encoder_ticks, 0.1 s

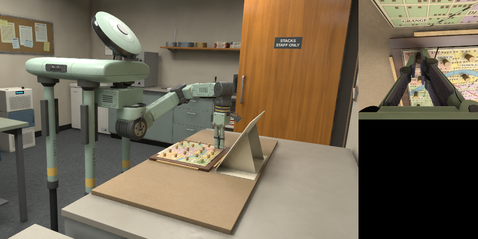R joints -78 110 72 113 64 97 -36, 620 117 49, 0 0 -100, -6 -100 0, 8. Torso joints 600. Base. Camera 950 -1096 403, -40 90 -20, 91 41 4
1156,3305,2869,3336,2777,3153,1637,8,600,0,0,2048

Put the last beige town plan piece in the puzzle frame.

1156,3304,2870,3337,2778,3152,1637,19,600,0,0,2048
